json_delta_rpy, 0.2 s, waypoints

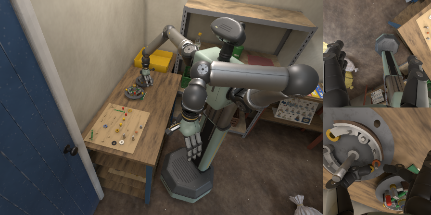R 139 -733 65, 1 1 -100, 0 100 1, 22, tips 0 -21 129, 23 98 133, 0 19 130, -23 102 130. L 494 265 546, 0 0 -100, 0 -100 0, 126, tips 0 76 145, 23 -74 147, 0 -74 147, -23 -74 147. Base. Camera 821 558 1135, -41 -59 -70, -86 51 8

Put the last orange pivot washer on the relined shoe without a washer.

{"right": {"position": {"x": 0.6, "y": 0.4, "z": 26.8}, "rotation": {"roll": 0.1, "pitch": -0.1, "yaw": 0.0}, "thumb": {"thumb_x": 0.0, "thumb_y": 0.1, "thumb_z": 0.1}, "index": {"index_x": 0.0, "index_y": 4.0, "index_z": -4.0}, "middle": {"middle_x": 0.0, "middle_y": -0.5, "middle_z": -0.1}, "ring": {"ring_x": 0.0, "ring_y": -0.2, "ring_z": 0.2}}, "left": {"position": {"x": -0.6, "y": 0.3, "z": 0.3}, "rotation": {"roll": -0.1, "pitch": -0.1, "yaw": 0.0}}}
